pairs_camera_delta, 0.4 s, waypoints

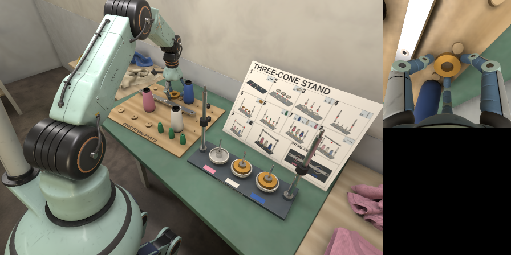R -89 -173 1085, 1 75 66, 54 -56 63, 60, tips 0 -38 147, 33 19 147, -33 19 147. Base. Camera 1397, -1 -75 -66

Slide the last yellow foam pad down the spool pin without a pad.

position x=+0 y=+0 z=+0 grip=-23 thumb thumb_x=+0 thumb_y=+6 thumb_z=+0 index index_x=-7 index_y=-5 index_z=-1 middle middle_x=+7 middle_y=-5 middle_z=-1 | base forward=+0 left=+0 turn_left=+0.0
